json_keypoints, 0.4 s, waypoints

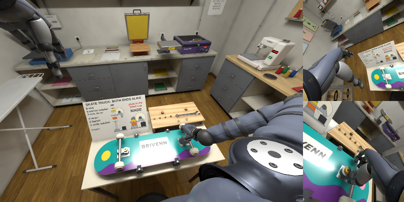R 332 -381 977, 4 -2 -100, 96 -28 4, 18, tips 17 23 106, 17 70 108, 7 43 74, -10 40 63, -22 40 57. L 468 49 1504, 0 0 -100, -100 0 0, 96, tips 15 12 123, 21 -106 124, 4 -106 125, -13 -107 122, -28 -104 102. Base. Camera 123 -38 1629, 64 -33 -70, -46 -89 0
{"right": {"points": [327.3, -379.5, 1097.1, 313.2, -376.0, 976.5, 349.9, -386.7, 978.0], "thumb": [17.0, 23.4, 106.3], "index": [16.8, 70.2, 107.6], "middle": [6.6, 43.2, 73.9], "ring": [-9.9, 40.4, 63.0], "little": [-21.7, 39.6, 57.4]}, "left": {"points": [468.4, 48.6, 1624.0, 410.2, 48.4, 1504.1, 526.2, 48.6, 1504.0], "thumb": [15.1, 12.0, 123.1], "index": [21.1, -105.6, 124.2], "middle": [4.0, -106.2, 125.3], "ring": [-12.5, -106.9, 121.5], "little": [-28.1, -104.4, 102.2]}, "base": [0.0, 0.0, 0.000]}

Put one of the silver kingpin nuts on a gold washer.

{"right": {"points": [417.9, -432.4, 1117.3, 400.1, -431.9, 997.0, 438.8, -432.8, 997.5], "thumb": [16.6, 22.9, 106.8], "index": [16.5, 70.2, 107.5], "middle": [6.6, 44.1, 73.2], "ring": [-9.9, 40.4, 66.3], "little": [-20.9, 39.6, 58.7]}, "left": {"points": [468.3, 48.5, 1624.1, 410.1, 48.3, 1504.1, 526.1, 48.5, 1504.0]}, "base": [-0.1, 0.0, 0.000]}
